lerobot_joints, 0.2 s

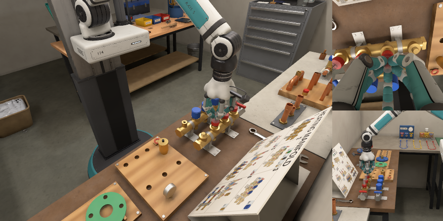R joints -14 50 82 0 48 162, 663 150 132, 0 0 -100, -85 -52 0, 14, tips 0 -15 147, 15 -5 146, 9 11 146, -8 12 146, -14 -5 147. Torso joints 785. Base. Camera 997 -326 585, -64 47 -61, 62 78 -5
{"j1.pos": -13.8, "j2.pos": 49.8, "j3.pos": 82.4, "j4.pos": 0.1, "j5.pos": 47.8, "j6.pos": 162.4, "grip.pos": 9, "thumb_x.pos": 0.0, "thumb_y.pos": -15.2, "thumb_z.pos": 147.0, "index_x.pos": 14.6, "index_y.pos": -5.2, "index_z.pos": 145.7, "middle_x.pos": 9.4, "middle_y.pos": 11.5, "middle_z.pos": 146.3, "ring_x.pos": -8.0, "ring_y.pos": 12.3, "ring_z.pos": 146.2, "little_x.pos": -14.4, "little_y.pos": -4.6, "little_z.pos": 146.6, "t1.pos": 785.3, "forward.pos": 0.0, "left.pos": 0.0, "turn_left.pos": 0.0}

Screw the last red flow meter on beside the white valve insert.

{"j1.pos": -13.9, "j2.pos": 49.9, "j3.pos": 82.3, "j4.pos": -0.1, "j5.pos": 47.9, "j6.pos": 144.6, "grip.pos": 10, "thumb_x.pos": 0.0, "thumb_y.pos": -16.2, "thumb_z.pos": 146.0, "index_x.pos": 15.6, "index_y.pos": -5.2, "index_z.pos": 145.7, "middle_x.pos": 10.4, "middle_y.pos": 12.5, "middle_z.pos": 146.3, "ring_x.pos": -8.9, "ring_y.pos": 12.8, "ring_z.pos": 146.1, "little_x.pos": -15.0, "little_y.pos": -4.5, "little_z.pos": 146.0, "t1.pos": 785.3, "forward.pos": -0.1, "left.pos": 0.1, "turn_left.pos": 0.0}
